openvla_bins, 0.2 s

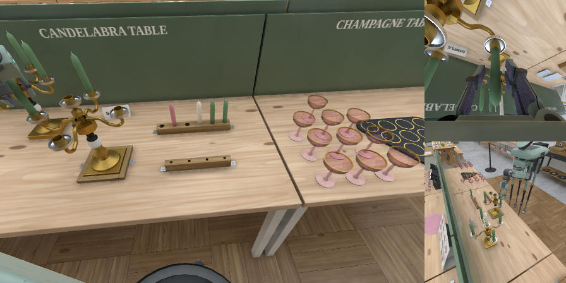R -543 -132 540, -36 32 88, -77 44 -47, 40. Base. Camera 1353, 0 -71 -70

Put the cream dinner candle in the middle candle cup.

144 134 114 128 129 129 86 128 128 128
